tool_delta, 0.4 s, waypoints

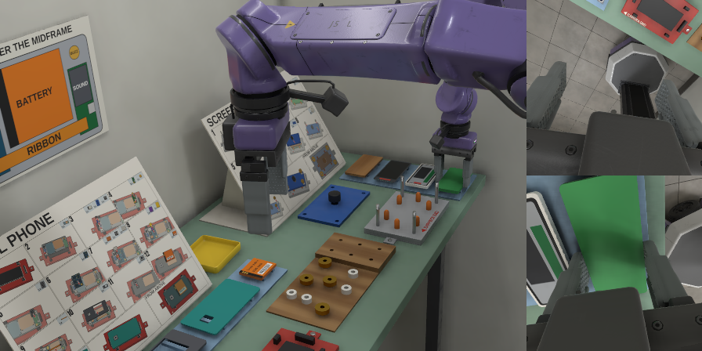R 410 777 1546, 0 100 0, 86 0 -51, 57. L -24 408 778, 0 100 0, 21 0 98, 94. Base. Camera 803, -3 43 90, 100 7 0

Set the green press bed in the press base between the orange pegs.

R489497426500500500496 L500500500
